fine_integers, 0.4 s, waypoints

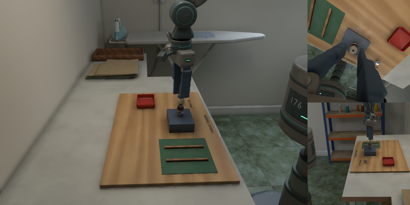R 575 -133 137, 1 0 -100, 0 -100 0, 34. Camera 874 569 472, -26 -86 -45, -96 29 -1
57489,-13298,13684,31380,-54,114,3384

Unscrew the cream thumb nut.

57247,-12795,10979,31386,-49,109,3384
